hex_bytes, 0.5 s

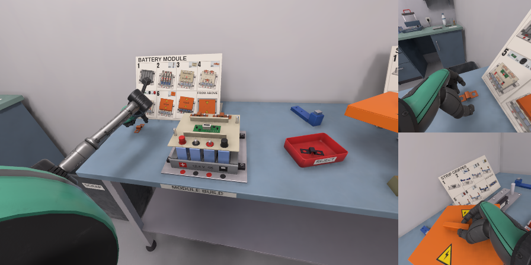R 574 241 362, -36 61 71, 90 2 44, 5, tips 16 33 125, 16 61 125, 6 45 63, -10 43 56, -22 42 51. L -304 393 643, 4 86 51, 98 7 -19, 35, tips 15 -12 124, 15 -81 126, 6 -43 74, -10 -41 66, -22 -39 60. Base. Head 35 30. Camera 446, -5 60 80, 100 8 0

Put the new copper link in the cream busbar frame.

800800800800800800FFF80080080080080080080080080080080080080080080077475996682F7D67DBC6580179480080188A800800800800800800800800800800800800800800800
